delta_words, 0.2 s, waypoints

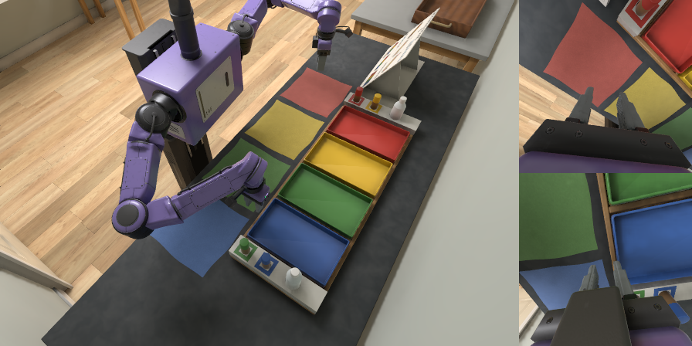R -40 904 486, 0 100 0, 82 0 -57, 30. L 233 811 1091, -1 100 0, -12 0 -99, 44. Base. Camera 1800, -2 83 56, 100 3 0

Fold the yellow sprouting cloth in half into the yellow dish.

R left 4 up 2 away 2 tipaway 0 L left 4 up 2 away 3 tipaway 0 B454500500
